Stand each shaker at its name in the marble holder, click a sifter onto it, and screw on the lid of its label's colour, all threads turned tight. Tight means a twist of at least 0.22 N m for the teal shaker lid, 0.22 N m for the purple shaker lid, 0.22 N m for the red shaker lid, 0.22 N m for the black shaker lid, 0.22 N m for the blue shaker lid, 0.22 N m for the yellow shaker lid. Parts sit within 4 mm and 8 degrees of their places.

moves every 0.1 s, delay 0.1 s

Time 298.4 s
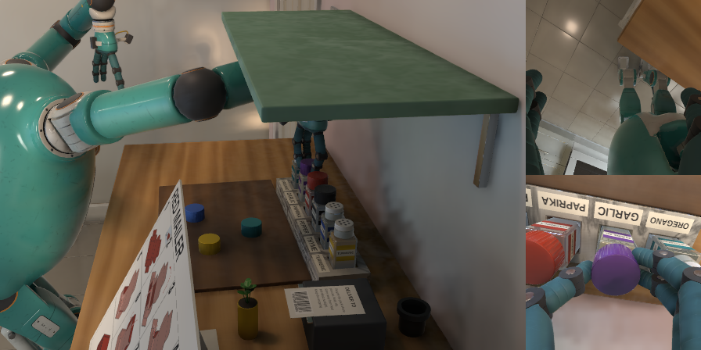C523 R533626551500600500473500596033t500475645i512525646m488526647e478571501 L396607663500600501560500420126t500575645i512426647m488426647e352582713

R500500501500522500500
R500500501500518500500
R500499500500511500500
hold
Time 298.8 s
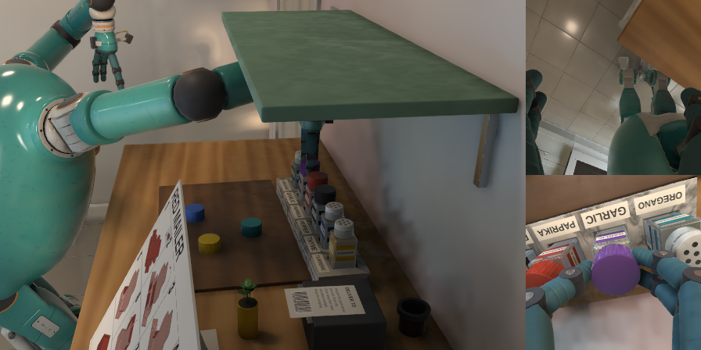C523 R533626551500600500506500600033t500475645i512524646m488526647e478571501 L396607663500600501560500420126t500575645i512426647m488426647e352581713

hold
Rt500525490i500480494m500478493
Rt500509497i500493498m500492498
R501498501t500499500i500501500m500501500
Rt500498500i500502500m500502500
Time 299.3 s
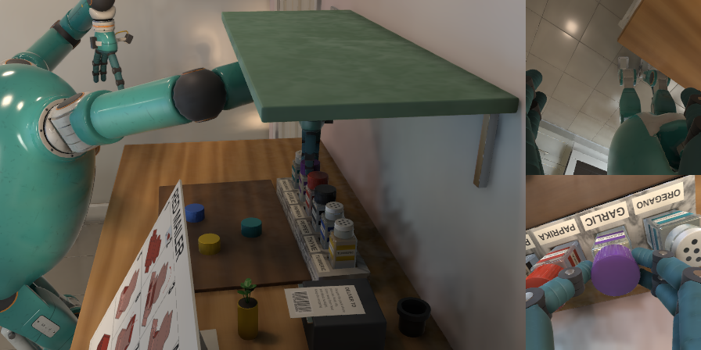C523 R533626551500600500511500599035t500474645i512525647m488527647e478571501 L396607663500600501560500420126t500575645i512426647m488426647e352581713

R500498500t500498500i500503500m500503500
R500498500t500497500i500504500m500504500
R500498500t500491500i500509500m500508500
R499499500t500492500m500506500
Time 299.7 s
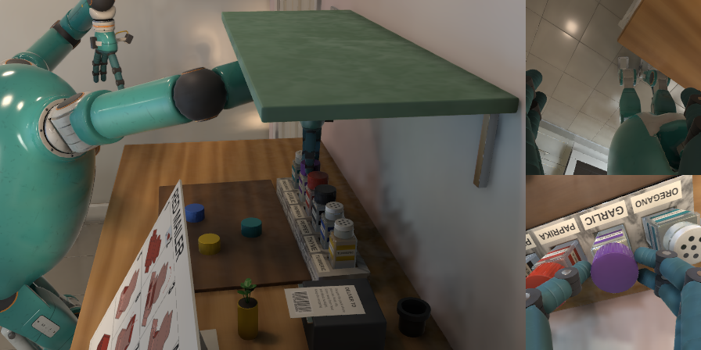C523 R533625551500600500512500599042t500470645i512528647m488531647e478571501 L396607663500600501560500420126t500575645i512426647m488426647e352581713

R494502501
R488504503500499500500
R484503503
R483501501i500501500
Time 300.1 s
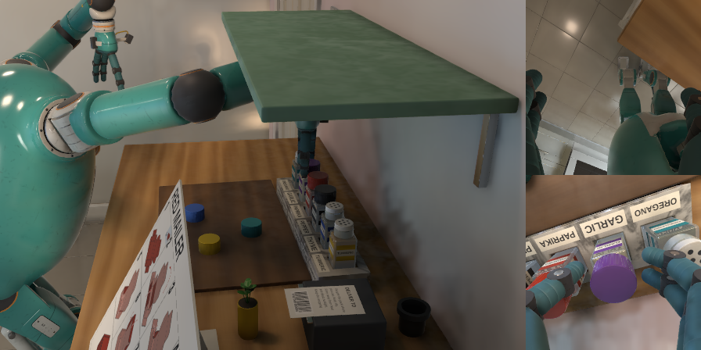C523 R529625552500600500511500599055t500463645i512535647m488535647e477571500 L396607663500600501560500420126t500575645i512426647m488426647e352582713

R485500499500499500500
R487502496501497501500
R487503491501494501500
R485502484501490501500
